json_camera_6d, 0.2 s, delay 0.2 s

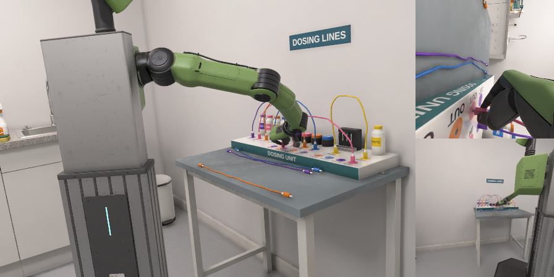R 331 21 1538, 41 39 82, -88 -6 46, 1, tips 15 36 124, 16 58 126, 7 45 63, -10 43 56. Base. Camera 1220, -9 -98 -19
{"arm": {"position": [0.331, 0.021, 1.538], "rotation": [-0.228, 0.919, -0.323, -0.884, -0.056, 0.465], "gripper": 0.001, "thumb": [0.015, 0.036, 0.124], "index": [0.016, 0.058, 0.126], "middle": [0.007, 0.045, 0.063], "ring": [-0.010, 0.043, 0.056]}, "base": [0.000, 0.000, 0.000]}

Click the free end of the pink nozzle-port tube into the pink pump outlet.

{"arm": {"position": [0.331, 0.021, 1.537], "rotation": [-0.235, 0.915, -0.329, -0.883, -0.060, 0.466], "gripper": 0.000, "thumb": [0.016, 0.040, 0.123], "index": [0.017, 0.053, 0.125], "middle": [0.007, 0.045, 0.063], "ring": [-0.010, 0.043, 0.056]}, "base": [0.000, 0.000, 0.000]}
